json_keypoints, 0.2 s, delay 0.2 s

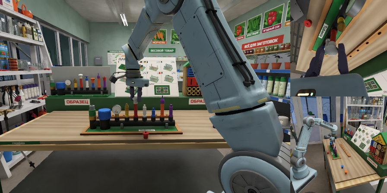R 536 -124 160, 0 0 -100, 100 -1 0, 33. Base. Camera 42 324 288, 67 -72 -18, -73 -69 0
{"arm": {"points": [535.9, -124.8, 279.5, 509.1, -124.0, 159.6, 562.3, -124.4, 159.5]}, "base": [0.0, 0.0, 0.000]}

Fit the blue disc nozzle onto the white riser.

{"arm": {"points": [514.6, -148.0, 318.2, 487.7, -147.6, 198.3, 540.9, -147.5, 198.2]}, "base": [-0.1, 0.0, 0.000]}
